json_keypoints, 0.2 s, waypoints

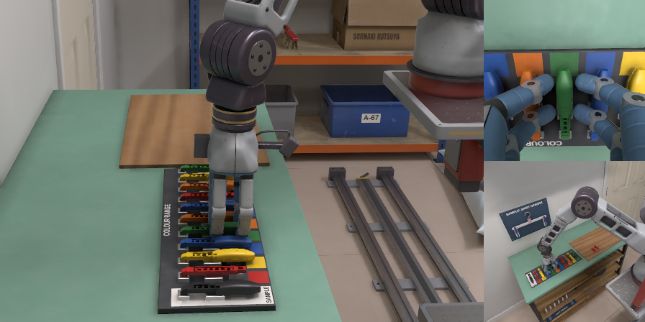R 730 396 29, 4 0 -100, -1 100 0, 21, tips 18 -18 147, 18 19 146, -18 17 146, -18 -18 146. Base. Camera 797 1325 511, -8 -92 -38, -100 8 2
{"arm": {"points": [725.1, 396.1, 148.9, 729.7, 375.8, 28.9, 729.4, 416.8, 29.0], "thumb": [18.5, -17.8, 147.1], "index": [18.4, 19.3, 146.0], "middle": [-18.4, 16.9, 146.3], "ring": [-18.4, -17.7, 146.4]}, "base": [0.0, 0.0, 0.000]}

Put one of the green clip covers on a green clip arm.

{"arm": {"points": [726.0, 396.7, 153.0, 729.9, 375.2, 33.1, 729.6, 418.1, 33.1], "index": [18.4, 20.9, 146.6], "middle": [-18.4, 16.8, 146.3], "ring": [-18.4, -17.9, 146.4]}, "base": [0.0, 0.1, 0.000]}
